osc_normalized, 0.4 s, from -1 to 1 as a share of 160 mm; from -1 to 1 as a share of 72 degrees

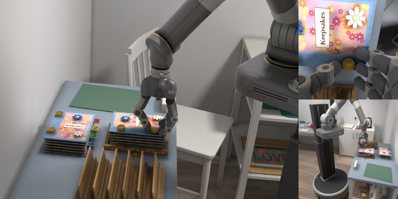R 332 318 97, 0 0 -100, -80 -60 0, 26, tips 0 -25 176, 30 22 178, 0 24 178, -30 23 178. Base. Camera -428 1441 866, 51 -73 -45, -79 -60 7

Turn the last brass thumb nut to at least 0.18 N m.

[0.001, -0.001, 0.033, -0.001, -0.001, 0.686, 0.66, 0.000, 0.000, 0.000, 0.000, 0.007, 0.004, 0.000, 0.000, 0.000, 0.000, 0.007, 0.001, 0.000, 0.000, 0.000]
